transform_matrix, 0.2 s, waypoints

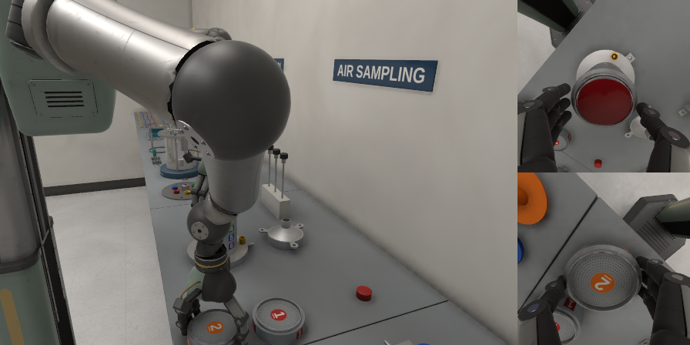R 266 -295 23, 1 -1 -100, -70 71 -1, 103, tips 0 -62 145, 23 53 147, 0 58 147, -23 54 147. L 346 -2 158, -2 -1 -100, 73 69 -2, 99, tips 0 59 145, 23 -57 147, 0 -58 147, -23 -57 147. Base. Camera 152 -817 527, 34 88 -32, 93 -36 2
right matrix: -0.713 -0.701 0.010 0.266 -0.701 0.713 -0.008 -0.295 -0.002 -0.013 -1.000 0.023; gripper: 0.103; thumb: 0.000 -0.062 0.145; index: 0.023 0.053 0.147; middle: 0.000 0.058 0.147; ring: -0.023 0.054 0.147
left matrix: -0.687 0.726 -0.022 0.346 0.727 0.687 -0.008 -0.002 0.009 -0.022 -1.000 0.158; gripper: 0.099; thumb: 0.000 0.059 0.145; index: 0.023 -0.057 0.147; middle: 0.000 -0.058 0.147; ring: -0.023 -0.057 0.147
base: 0.000 0.000 0.000

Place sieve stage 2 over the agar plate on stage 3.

right matrix: -0.713 -0.701 0.012 0.267 -0.701 0.713 -0.008 -0.295 -0.003 -0.014 -1.000 0.035; gripper: 0.088; thumb: 0.000 -0.037 0.146; index: 0.023 0.039 0.147; middle: 0.000 0.041 0.147; ring: -0.023 0.039 0.147
left matrix: -0.687 0.726 -0.021 0.347 0.727 0.687 -0.008 -0.002 0.009 -0.021 -1.000 0.169; gripper: 0.098; thumb: 0.000 0.058 0.145; index: 0.023 -0.058 0.147
